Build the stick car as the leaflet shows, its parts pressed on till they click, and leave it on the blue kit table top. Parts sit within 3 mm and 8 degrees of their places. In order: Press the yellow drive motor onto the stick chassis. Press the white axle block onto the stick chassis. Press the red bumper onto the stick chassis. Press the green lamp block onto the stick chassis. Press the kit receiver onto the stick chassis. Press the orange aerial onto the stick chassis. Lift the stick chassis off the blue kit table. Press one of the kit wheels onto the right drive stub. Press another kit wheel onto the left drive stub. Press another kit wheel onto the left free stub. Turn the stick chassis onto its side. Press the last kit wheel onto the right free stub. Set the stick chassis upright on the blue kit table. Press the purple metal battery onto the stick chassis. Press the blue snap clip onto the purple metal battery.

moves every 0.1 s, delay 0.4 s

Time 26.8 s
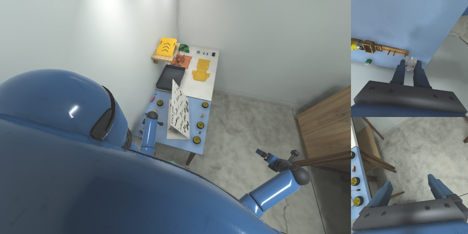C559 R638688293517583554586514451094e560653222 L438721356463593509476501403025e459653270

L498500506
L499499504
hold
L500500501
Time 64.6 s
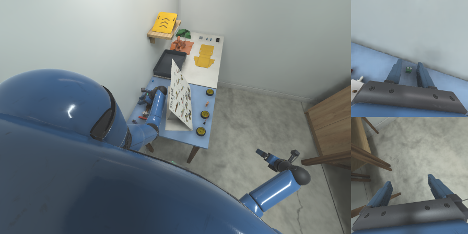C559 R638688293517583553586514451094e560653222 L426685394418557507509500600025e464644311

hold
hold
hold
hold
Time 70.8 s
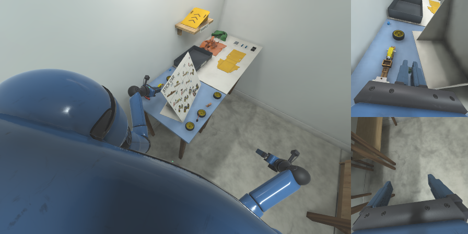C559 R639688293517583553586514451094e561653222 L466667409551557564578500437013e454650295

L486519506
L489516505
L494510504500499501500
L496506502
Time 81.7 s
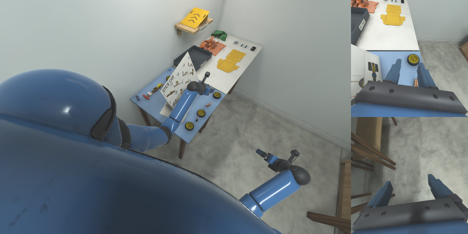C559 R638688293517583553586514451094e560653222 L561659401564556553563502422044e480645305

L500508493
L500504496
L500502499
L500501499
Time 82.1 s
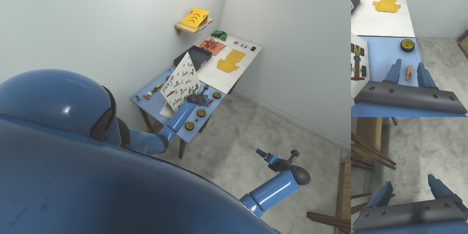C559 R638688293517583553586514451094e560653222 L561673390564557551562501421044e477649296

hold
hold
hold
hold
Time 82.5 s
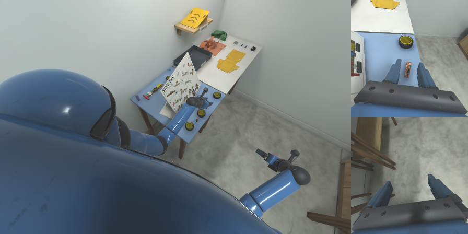C559 R638688293517583553586514451094e560653222 L561676388565557550561500421044e476649294

hold
L502507502500501500500
L505514504
L505516505500501500500
L505516504
L504513503500501500500
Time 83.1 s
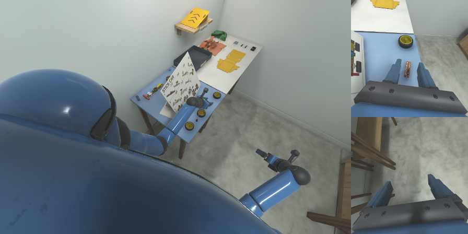C559 R638688293517583554586514451094e560653222 L562676388565557550561500421044e476649294

L502509502
L501506501
L500504500
L500502500
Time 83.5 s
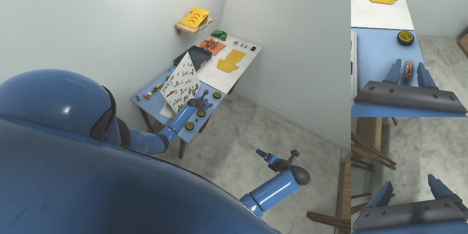C559 R638688293517583553586514451094e560653222 L564683389565558549560500420044e477648296

hold
hold
L500500500500500500460
L500500500500500500460
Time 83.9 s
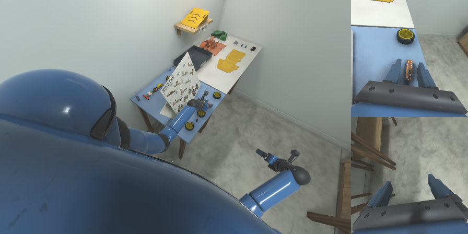C559 R638688293517583553586514451094e560653222 L564686390566558549560500420044e478648297

L500499500500500500460
hold
L500500500500500500466
hold
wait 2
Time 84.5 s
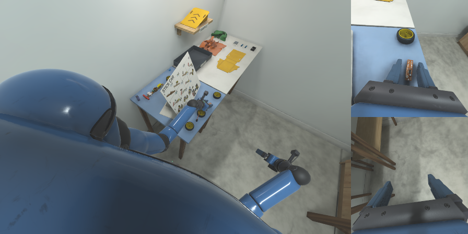C559 R638688293517583553586514451094e560653222 L564686390566558549560500420027e478648298

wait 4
L498491499
L496481498
L490472499501500500500
L483465501
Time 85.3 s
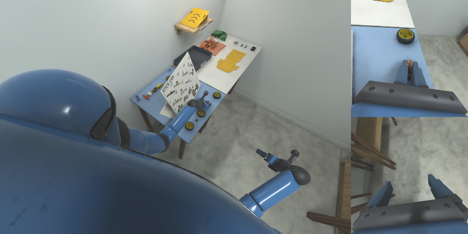C559 R638688293517583554586514451094e560653222 L565686390566557549560500420015e478648298

L477460504502499501500
L472459505502499501500
L470459506502499501500
L470458506502499501500
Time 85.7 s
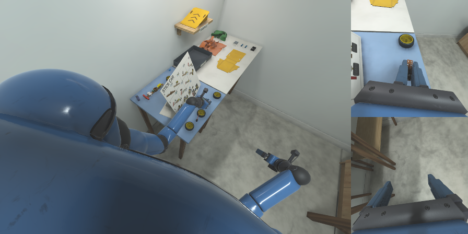C559 R638688293517583554586514451094e560653222 L560674390566557549560501420015e475649296

L470458506502499501500
L470458506502499501500
L470458506502499501500
L469458507502499501500
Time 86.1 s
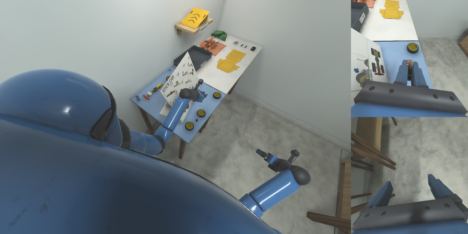C559 R638688293517583554586514451094e560653222 L547656392564557552561504421015e472649295

L468459508503499501500
L468459509503498501500
L467460510503498501500
L466463511503498501500
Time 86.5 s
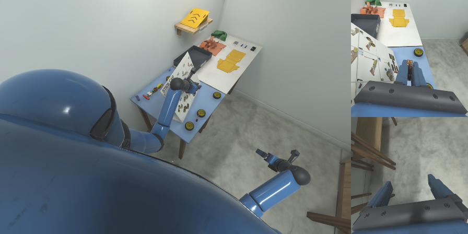C559 R638688293517583554586514451094e560653222 L535640394562556555562507422015e471649298

L463469515502498501500
L459476520501497501500
L457485524501496501500
L456493526501496501500
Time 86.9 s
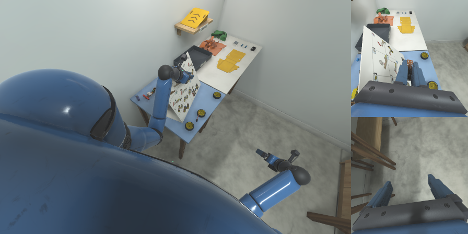C559 R638688293517583554586514451094e560653222 L520623398560554559564512424015e469646306

L456504522500496501500
L457516516499496500500
L463528507498497499500
L468537499498497498500
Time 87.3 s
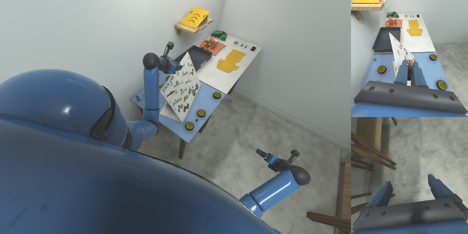C559 R638688293517583554586514451094e560653222 L502614407556554563567514427015e464642316

L471542495498497498500
L473543494498497499500
L473543494498497499500
L473543494498497499500
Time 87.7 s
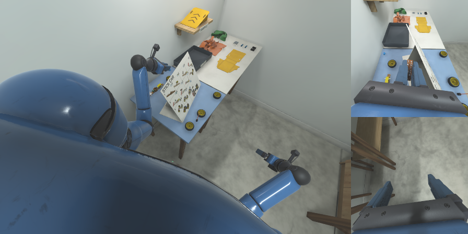C559 R638688293517583554586514451094e560653222 L484623412554555564571512430015e457642316

L472543494497498498500
L472543494497498498500
L472543494498497499500
L473541494498497499500
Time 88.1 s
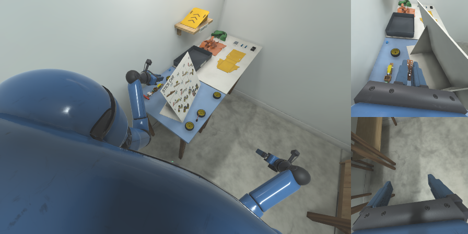C559 R638688293517583554586514451094e560653222 L472642410552556565574508433015e454647304

L477536494498498499500
L481530496498498499500
L486522497
L491513498499499500500
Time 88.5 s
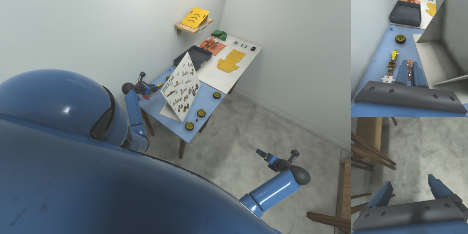C559 R638688293517583554586514451094e560653222 L460661407551557565577504436015e452650296

L495507498
L498504499
L499502500
hold
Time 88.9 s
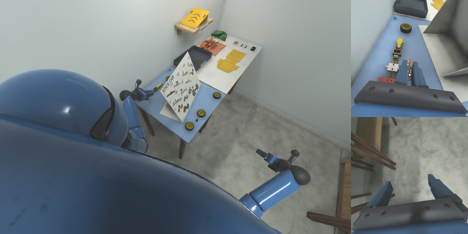C559 R639688293517583553586514451094e560653222 L452674405551557564578501438015e451650293

L499500500
hold
hold
hold
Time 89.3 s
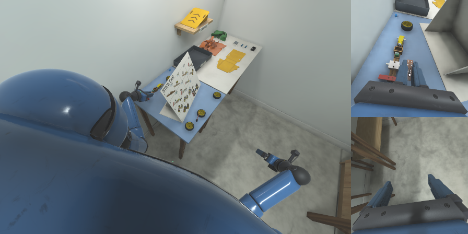C559 R638688293517583553586514451094e560653222 L451675405550558564578501438015e450650293

hold
L497501507500500499500
L492502515
L489503521
L489504522
L491504517
L494505511500500500500
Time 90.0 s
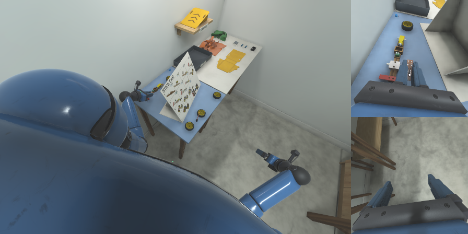C559 R638688293517583554586514451094e560653222 L450675407551557564578500438015e449649297

L497505505
L499505501
L500505500
L500505500
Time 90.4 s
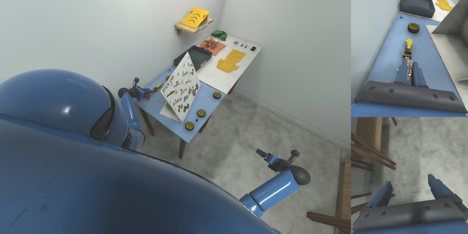C559 R639688292517583553586514451094e560653222 L446677415551557564578500438015e446647303

hold
hold
hold
L500502499
